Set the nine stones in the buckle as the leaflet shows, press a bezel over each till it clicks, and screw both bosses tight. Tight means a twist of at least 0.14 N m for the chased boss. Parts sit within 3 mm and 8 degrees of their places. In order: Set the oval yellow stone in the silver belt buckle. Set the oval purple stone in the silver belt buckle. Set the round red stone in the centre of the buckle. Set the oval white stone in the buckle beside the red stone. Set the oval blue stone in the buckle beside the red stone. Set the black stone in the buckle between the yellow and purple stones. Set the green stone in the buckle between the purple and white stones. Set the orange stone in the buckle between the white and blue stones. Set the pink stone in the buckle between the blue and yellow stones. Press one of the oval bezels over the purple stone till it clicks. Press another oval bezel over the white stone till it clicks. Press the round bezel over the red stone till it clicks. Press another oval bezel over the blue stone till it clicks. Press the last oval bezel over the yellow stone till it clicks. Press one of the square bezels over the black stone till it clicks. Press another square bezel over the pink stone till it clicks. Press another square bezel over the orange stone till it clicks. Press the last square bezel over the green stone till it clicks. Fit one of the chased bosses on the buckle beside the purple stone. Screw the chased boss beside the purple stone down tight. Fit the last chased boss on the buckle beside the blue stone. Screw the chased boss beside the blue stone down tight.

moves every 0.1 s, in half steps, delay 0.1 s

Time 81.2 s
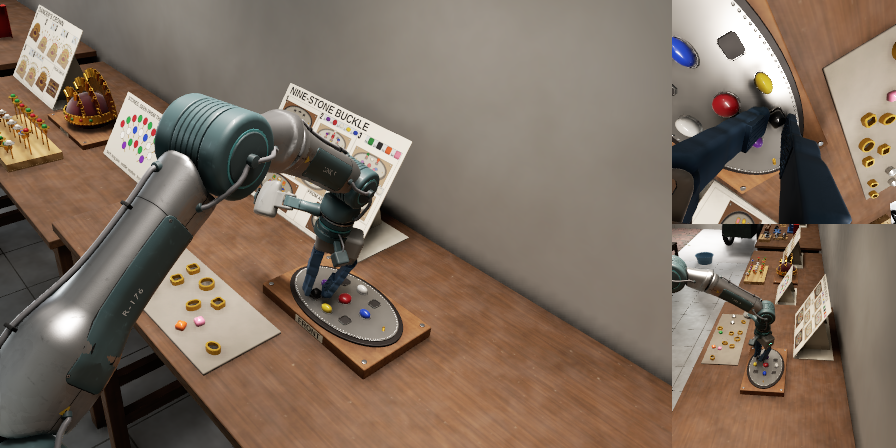C533 R495684476478597501403478505020e464575406

R498504499
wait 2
R498500496
R498500496500500500510
R498500496500500500505
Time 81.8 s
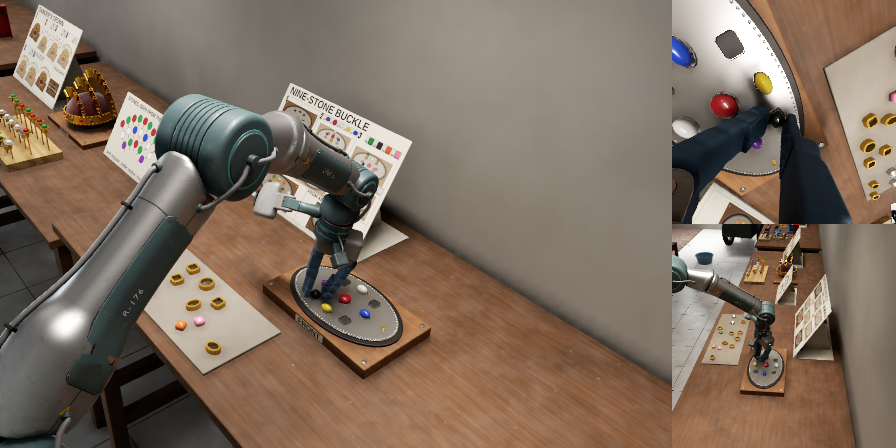C533 R495685477478597501403478505020e464575406

hold
hold
R501496498
R498480499
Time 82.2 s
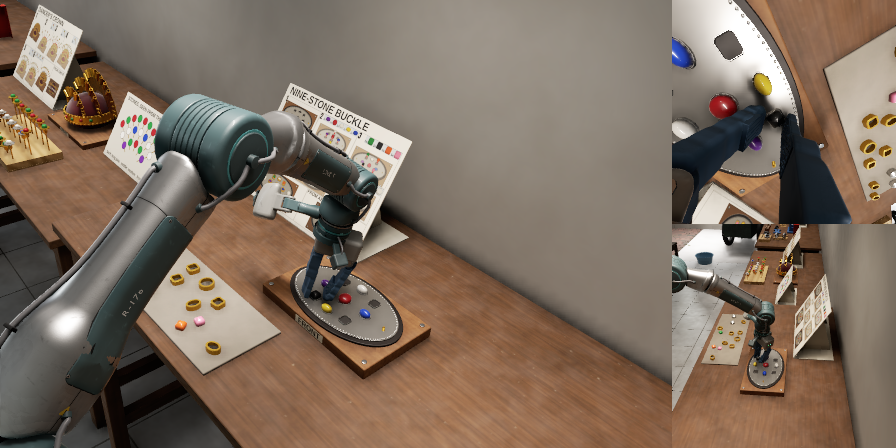C533 R495685476478597501403478505024e464575406

R491464499500498500500
R458454500500488500500
R423456501500476500500
R396466504500468500500
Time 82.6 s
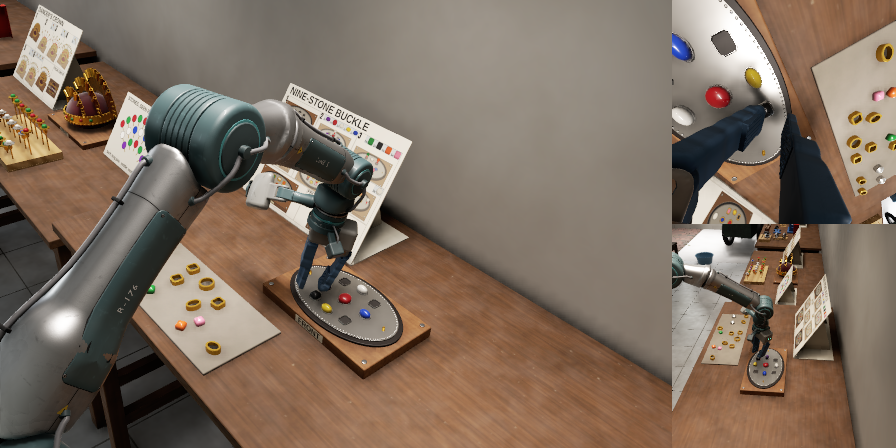C533 R492680476478597501403478502025e461572405

R387478503500464500500
R383486502499462502500
R382490504499462502500
R382496504499464502500
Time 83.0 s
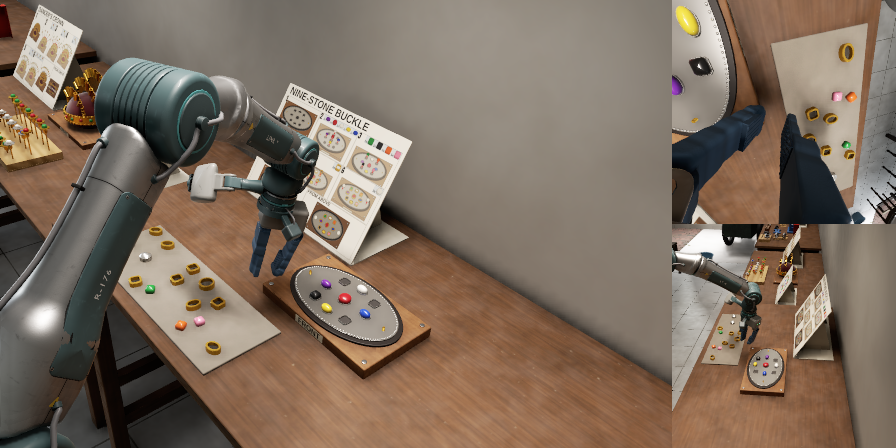C533 R466674478479598494406478475025e449565405

R384500504499464502500
R384504504499464502500
R384508504500464500500
R386514502500464500500
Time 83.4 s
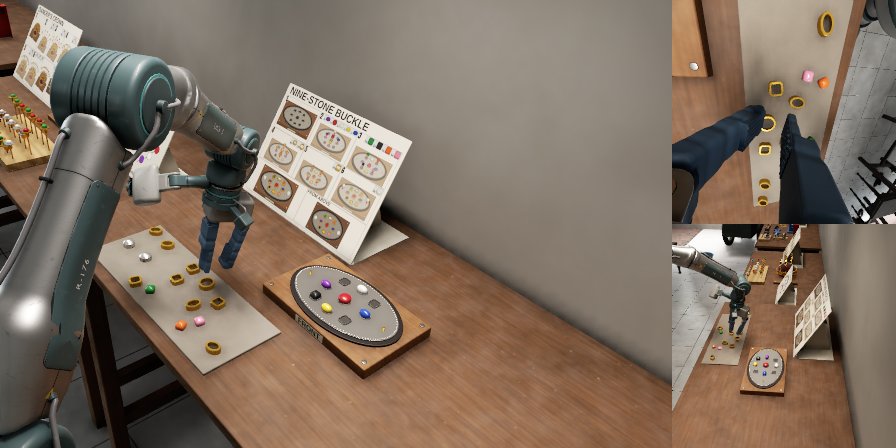C533 R442675479481598488416478451025e436563407

R387520503500464503500
R397530503500468503500
R412538503500472503500
R441538500500480500500
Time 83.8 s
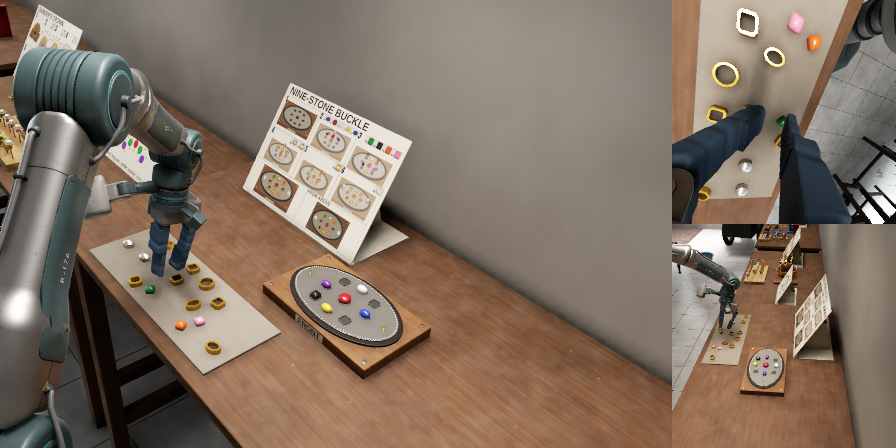C533 R421680480484598484429478433025e424565411

R468534500500490500500
R490518497
hold
hold
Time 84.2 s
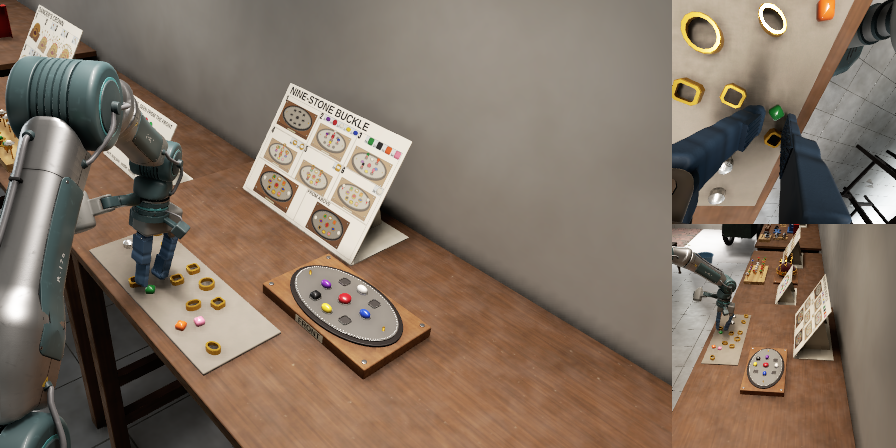C533 R413687481486597482435478427025e420569415

R501496498502500501500
hold
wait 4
R502496497
hold
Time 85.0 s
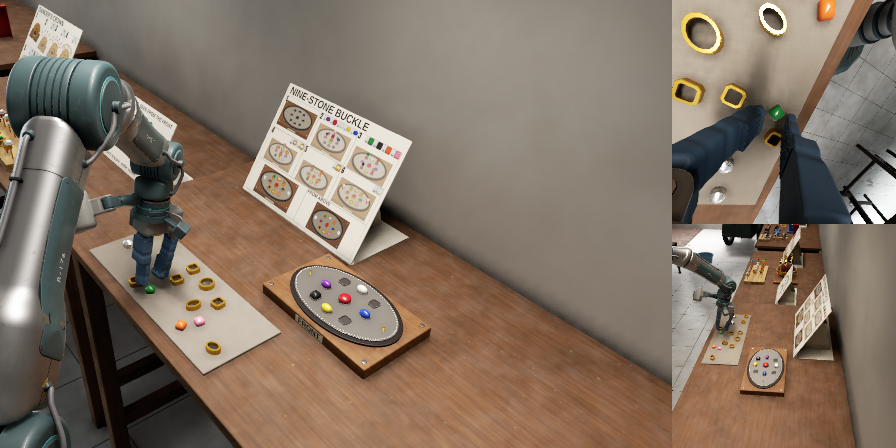C533 R413687481486597483436478427025e420568415

hold
hold
R498508489
R498518482500502500500
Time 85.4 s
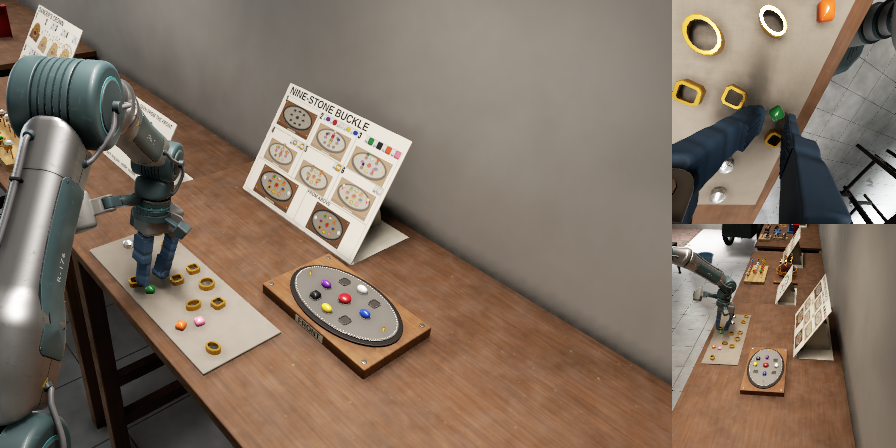C533 R413687481486598483436478427025e420568414

R499524484
R500524493
R501518498
R501506498500500500488
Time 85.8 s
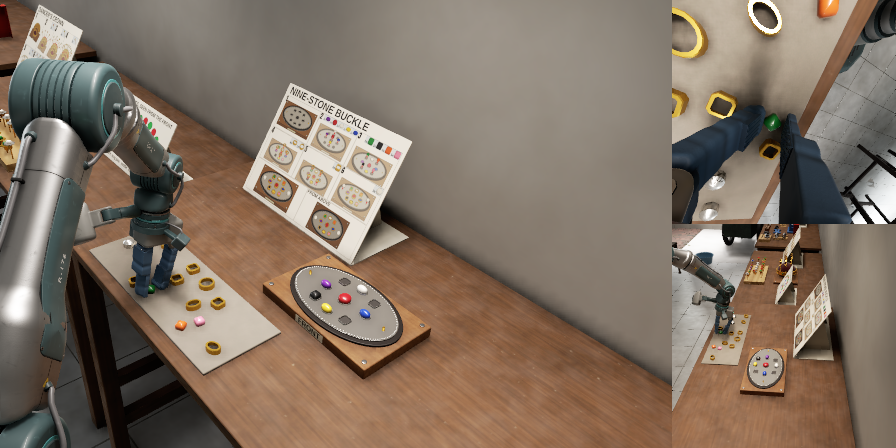C533 R413692479486598483435478427024e420569415

hold
hold
hold
R501498496
R501482496
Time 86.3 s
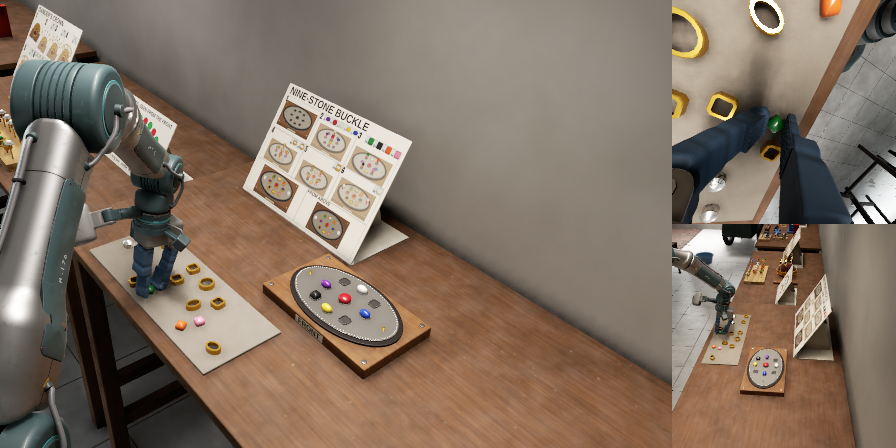C533 R413693479486597483435478427020e420570416

R505462496500498500500
R533440499500494500500
R565432502500488500500
R594440503499482502500
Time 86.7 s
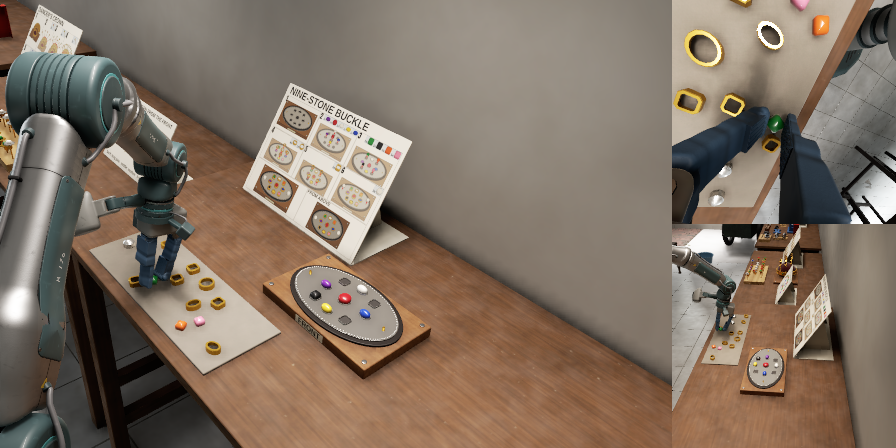C533 R417685479486598483437478426020e421567413

R610456505500478500500
R619470506500478500500
R621476506498478499500
R624482505500476497500
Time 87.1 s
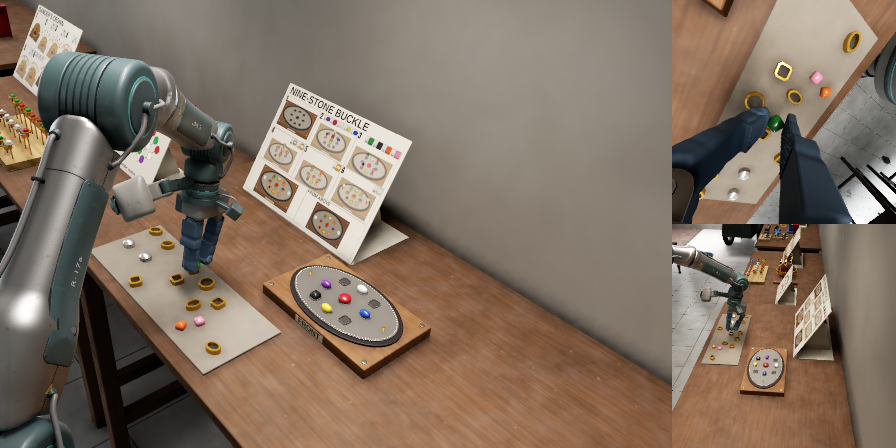C533 R440676480487597481449477417020e431566411

R624486505501476498500
R623490504501476498500
R624494505500476497500
R624498505500476497500
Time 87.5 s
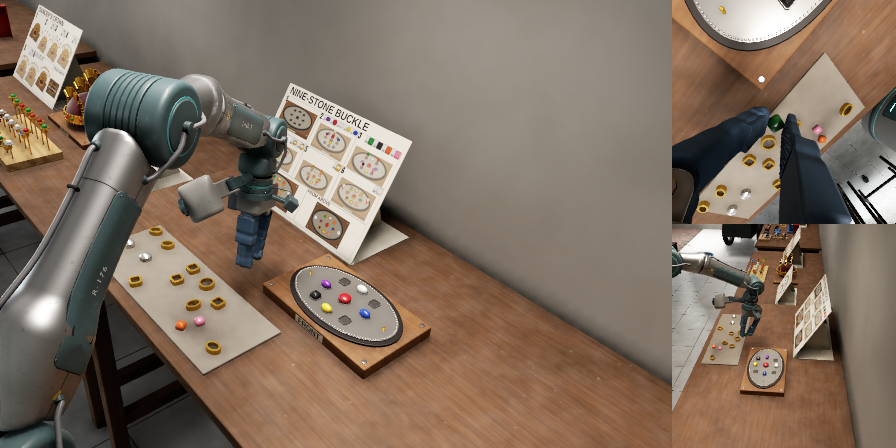C533 R466674482491597479465477409020e442571413

R624500505501476498500
R624504505501476498500
R623508507501478498500
R616516506501478498500
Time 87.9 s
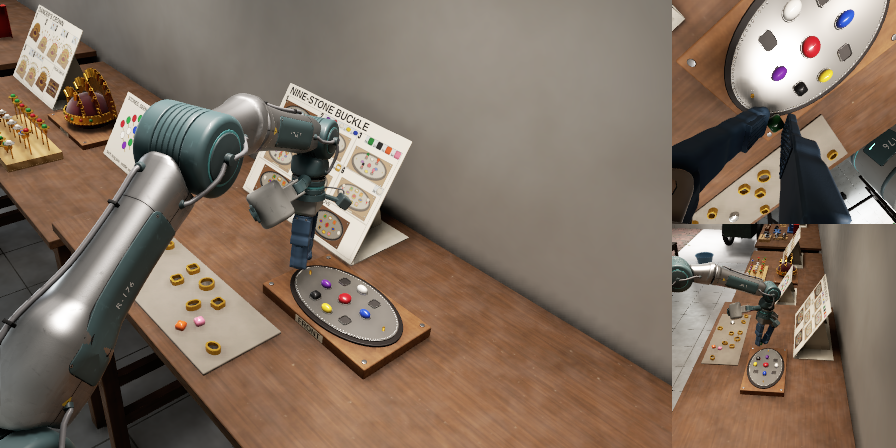C533 R492674483495597477481477405020e454581415

R603522504501480498500
R574526503500486497500
R543526501501492496500
R517516500
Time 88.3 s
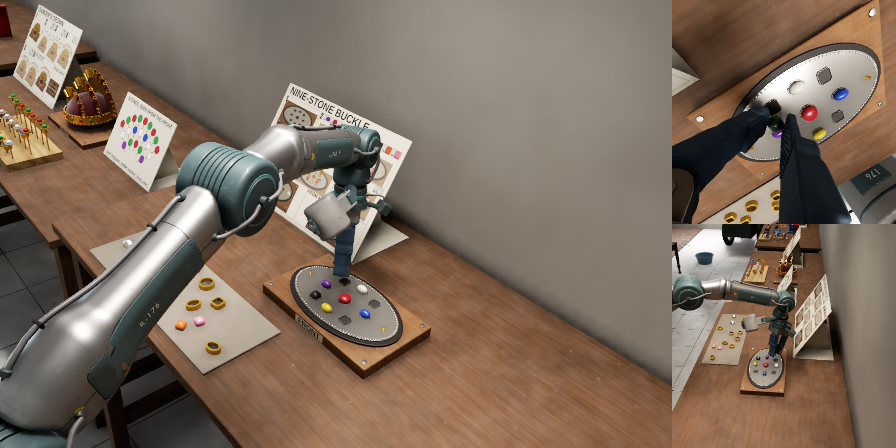C533 R511679484498597477493476403020e465596418

R504502498501498498500
R500498497
hold
hold
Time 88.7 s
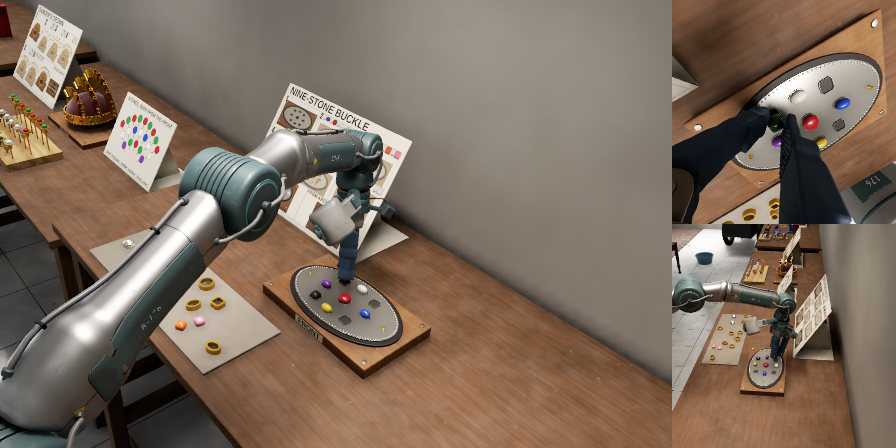C533 R513681485499597477494477403020e466598419

hold
hold
R495498497
hold
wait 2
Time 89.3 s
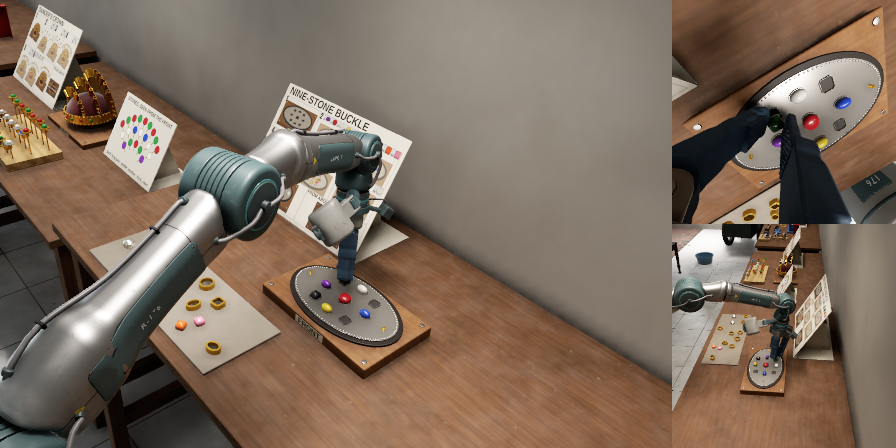C533 R512681485499597477494477403020e466598419

R500508497
R499518494
R499518494
R500510497
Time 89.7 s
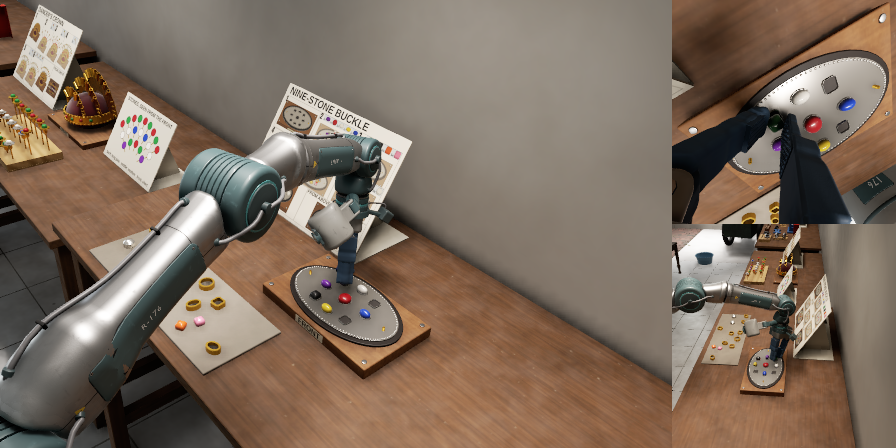C533 R512684484499597477494477403020e466599419

R500506497
hold
hold
R500498497
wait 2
R500498497500498500510
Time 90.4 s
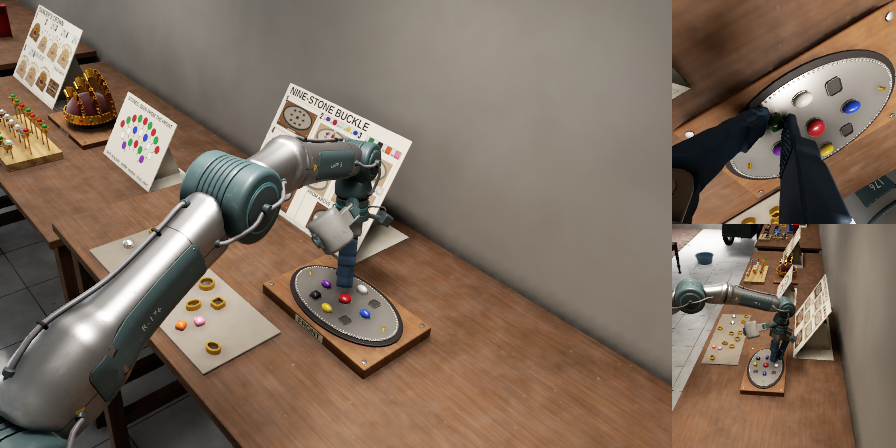C533 R512685484499597477494477403020e466600419

R500498497500498500506
hold
hold
R497492498
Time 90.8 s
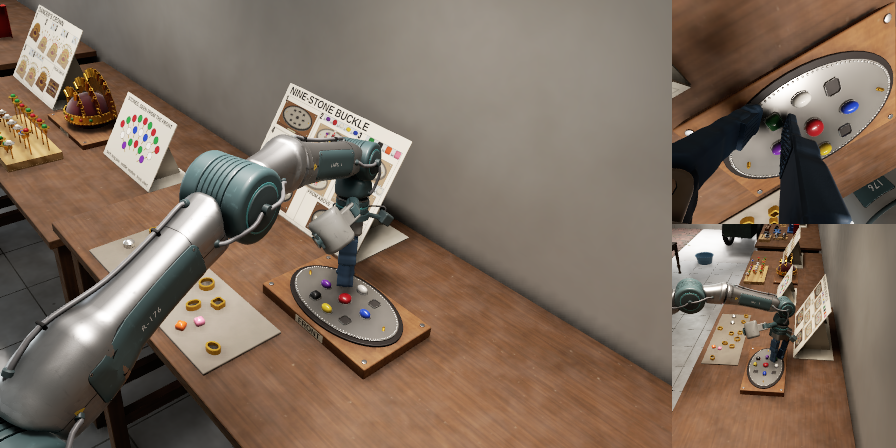C533 R512685484499597477495477403026e466600419

R495472497
R478458489500496500500
R446454476500490500500
R416460462500484500500
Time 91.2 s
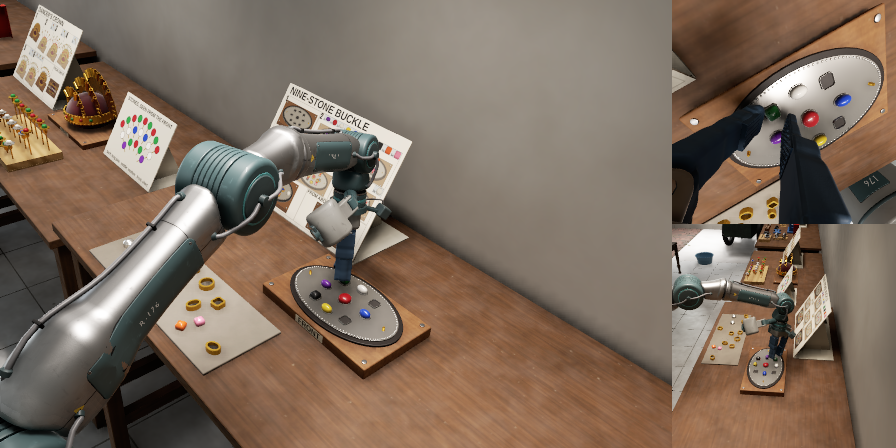C533 R511681484499597477495477403026e465596418

R398470457500480500500
R395482454500476500500
R392488455499476502500
R392492455499478502500
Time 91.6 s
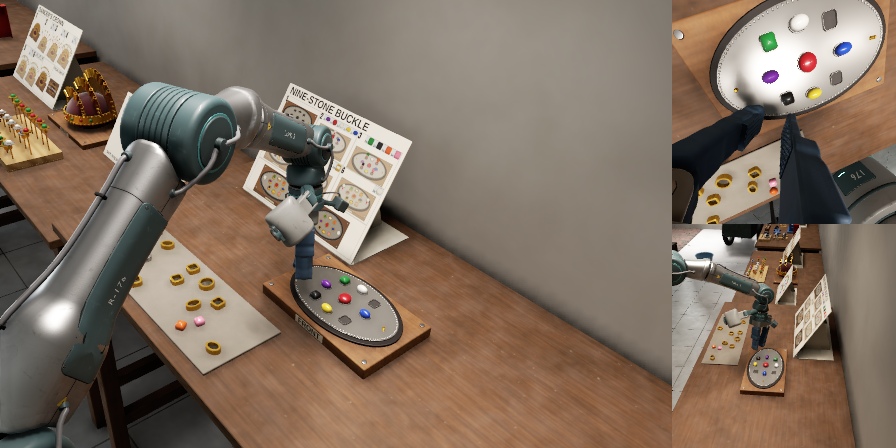C533 R489675475504597478511477403026e453574411

R392498455499478502500
R392502455499478502500
R392506455499478502500
R392510455499478502500
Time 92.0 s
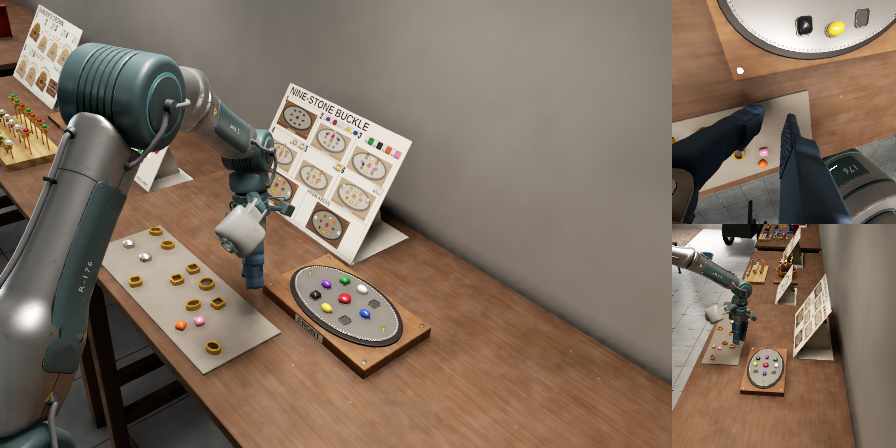C533 R469675467507597478525477406026e440561404

R394514456499478502500
R400522458499478502500
R410534460499480502500
R432538468500486503500
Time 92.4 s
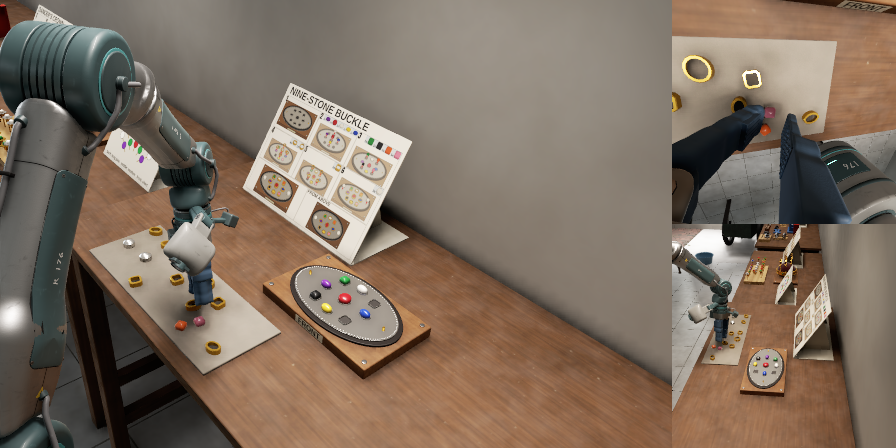C533 R444680458511597480542477412026e428555400

R460538481500492503500
R483526490
R493512495
hold
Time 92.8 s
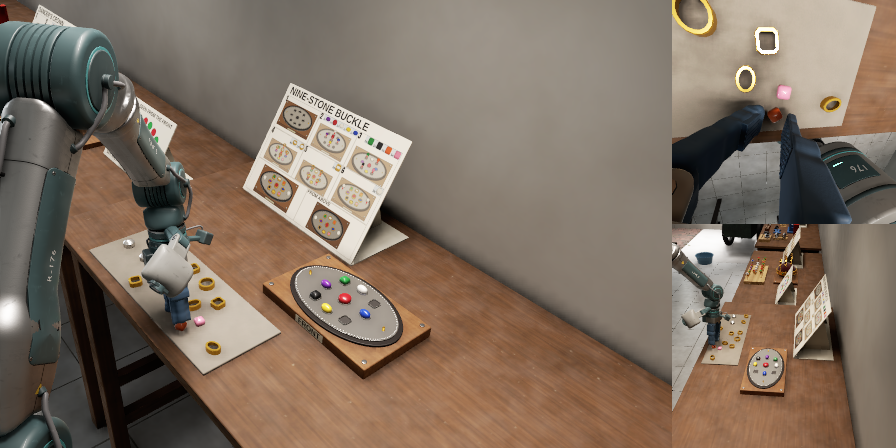C533 R437687454511597480546477414026e424555401

R500496497500500500500
hold
R501498498
hold
hold
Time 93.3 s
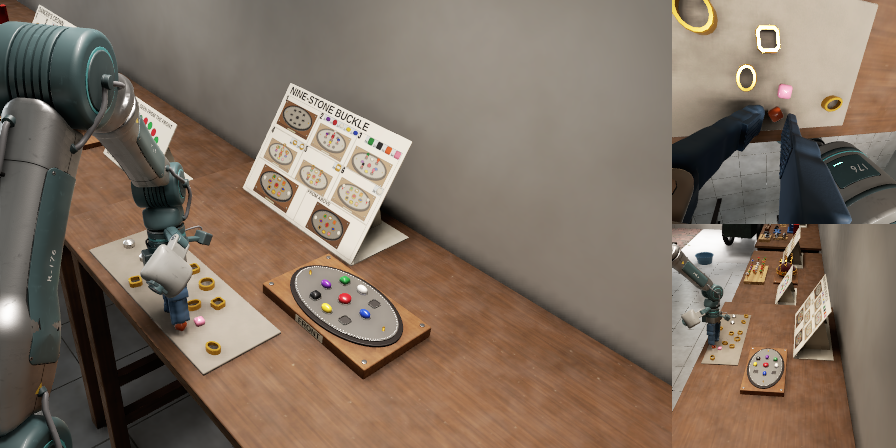C533 R436687454511597480546477414026e423556401

R504498498
hold
hold
hold
R508508496500502500500
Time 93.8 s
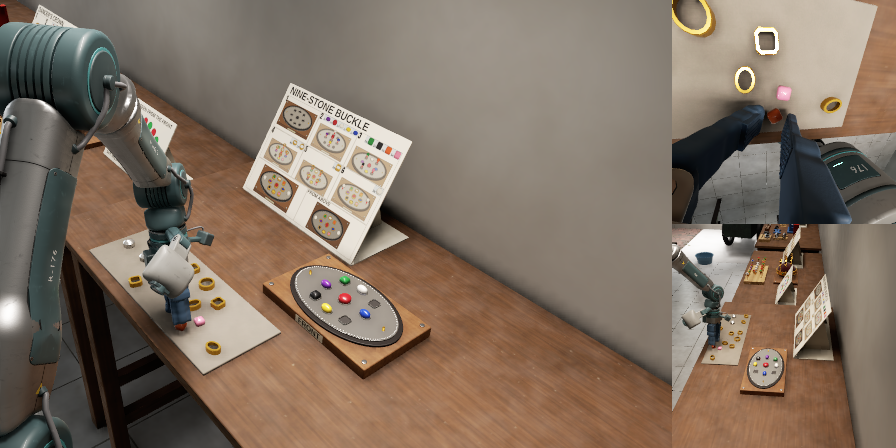C533 R437687455511597480546477414026e424556402

R515518493500506500500
R515526493
R506526495
R500518497
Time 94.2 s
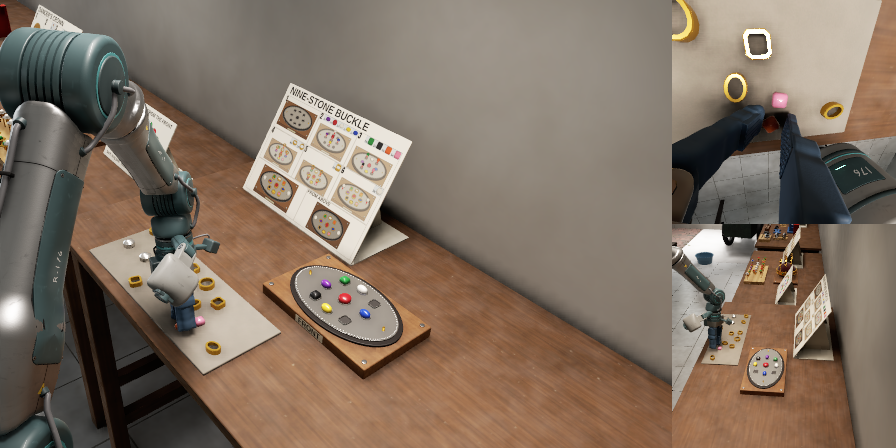C533 R439691454510597479544477413026e425557403

R500506497502500501487
R501504496500500500500
hold
hold
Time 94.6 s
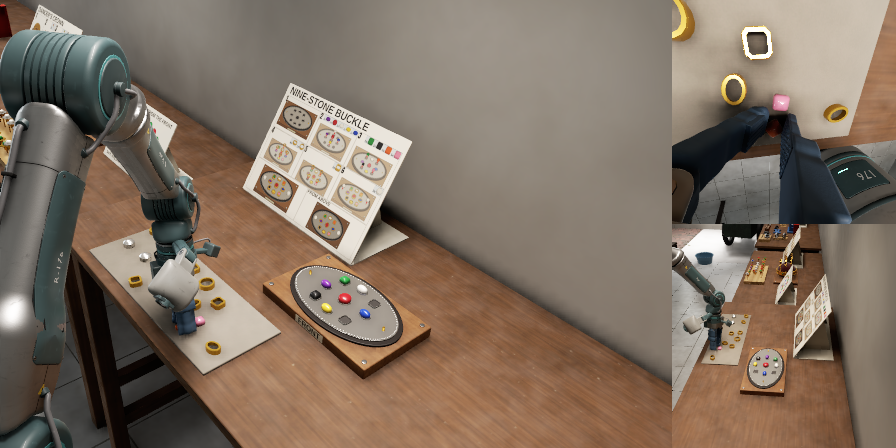C533 R439693454510597480544478413020e426558404

R500498497
R500482497
R507460497
R535438503500506500500
